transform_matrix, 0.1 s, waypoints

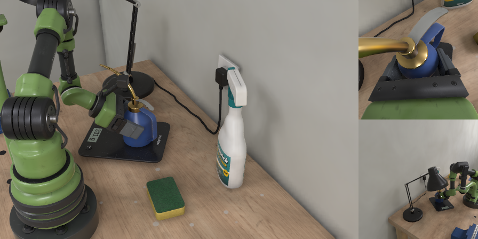R 258 164 75, 77 -28 -57, -35 -94 0, 76. Camera -44 -638 692, 38 72 -58, 88 -47 0
matrix: 0.535 -0.345 0.771 0.258 -0.199 -0.938 -0.282 0.164 0.821 -0.002 -0.570 0.075; gripper: 0.076

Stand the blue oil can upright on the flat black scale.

matrix: 0.537 -0.343 0.771 0.258 -0.198 -0.939 -0.281 0.166 0.820 -0.001 -0.572 0.073; gripper: 0.066
